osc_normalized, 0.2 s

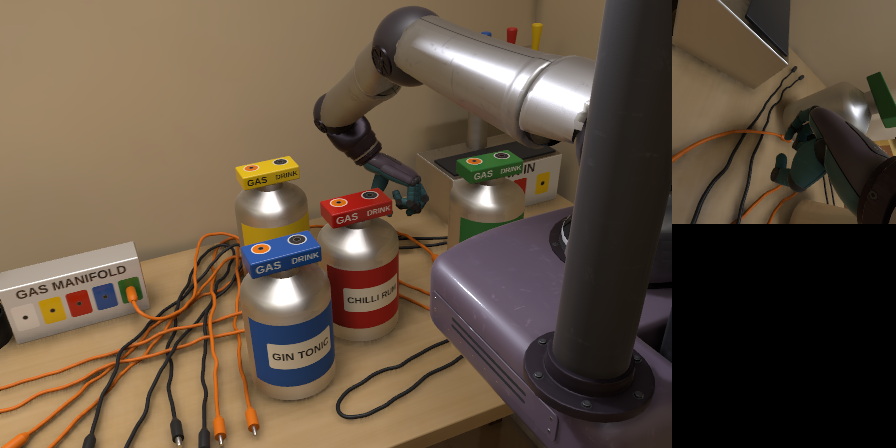R 632 -58 853, -22 9 -97, -37 -93 0, 12, tips 18 28 106, 17 66 108, 6 43 74, -10 41 66, -21 39 60. Base. Camera -318 445 1464, 81 -32 -50, -39 -92 -5

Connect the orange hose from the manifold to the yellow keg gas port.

[0.000, 0.000, 0.012, 0.000, 0.000, 0.000, 0.74, 0.000, 0.000, 0.000, 0.000, 0.000, 0.000, 0.000, 0.000, 0.000, 0.000, 0.000, 0.000, 0.000, 0.000, 0.000, 0.000, 0.000, 0.000]
